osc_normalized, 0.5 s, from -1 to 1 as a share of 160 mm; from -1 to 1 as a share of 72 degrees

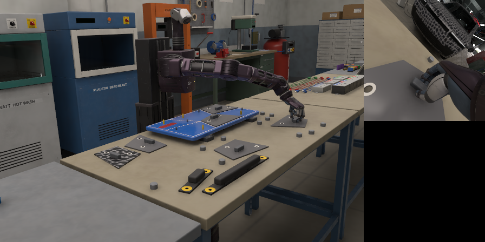R 674 24 17, 0 0 -100, 98 -18 0, 14, tips 13 22 104, 20 49 105, 6 49 105, -8 34 54, -18 33 49. Base. Camera 883 -1679 468, -43 87 -26, 90 43 -3

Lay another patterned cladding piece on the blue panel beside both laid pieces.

[-0.018, 0.001, 0.279, 0.000, 0.001, -0.008, 0.99, 0.000, 0.008, 0.000, -0.001, -0.017, -0.001, -0.006, -0.017, -0.008, 0.000, 0.000, -0.008, -0.001, 0.000, -0.017, 0.000, 0.000, 0.000]
